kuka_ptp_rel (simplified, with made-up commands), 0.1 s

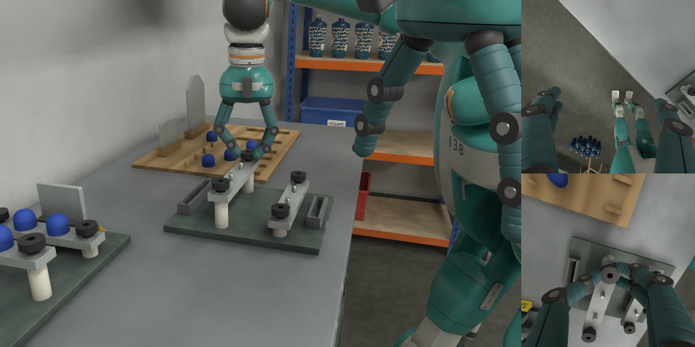R joints 107 74 -90 112 100 -77 -101, 451 -228 943, -1 0 -100, -94 35 0, 18, tips 0 -17 145, 12 18 147, -12 18 146. L joints 133 69 -107 92 -61 84 -47, 507 232 1076, 0 0 -100, 0 -100 0, 126, tips 0 75 145, 12 -74 147, -12 -74 147. Torso joints 452. Base. Camera 736 435 1180, -40 -84 -36, -91 42 2

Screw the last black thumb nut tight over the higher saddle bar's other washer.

R: PTP_REL {A1 1.19, A2 0.13, A3 -1.34, A4 0.05, A5 0.59, A6 0.56, A7 9.54}
R: GRIP(3.2)
L: PTP_REL {A1 0.10, A2 0.05, A3 0.03, A4 -0.02, A5 0.00, A6 0.08, A7 -0.01}
